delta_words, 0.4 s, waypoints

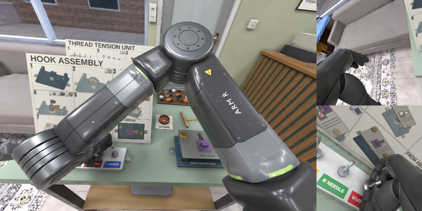R -176 397 200, 0 100 0, -2 0 100, 12, tips 17 28 106, 17 66 108, 6 44 67, -10 42 60, -21 40 54. L -488 104 37, 0 100 0, 48 0 -88, 96, tips 15 12 123, 21 -106 124, 4 -106 125, -13 -107 122, -28 -104 102. Base. Head -29 32. Camera 416, 5 64 76, 100 -8 0

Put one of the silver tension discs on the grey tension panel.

R down 2 close 3t500502499i500498499m500500500r500499499l500500500 B500500500 E500500
